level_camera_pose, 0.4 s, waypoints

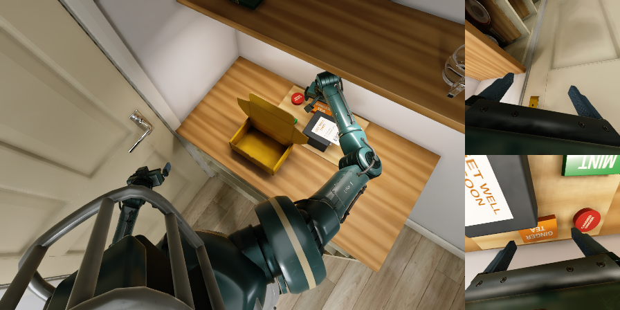R 247 875 538, 13 97 20, -85 1 53, 110. L -420 828 269, -14 76 64, -98 0 -22, 110. Base. Camera 953, -13 93 35, 99 13 0
R562719385513597520415501553110 L395707317486576564402500478110 B500500500

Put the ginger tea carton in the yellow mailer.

R565732385514597520416501554110
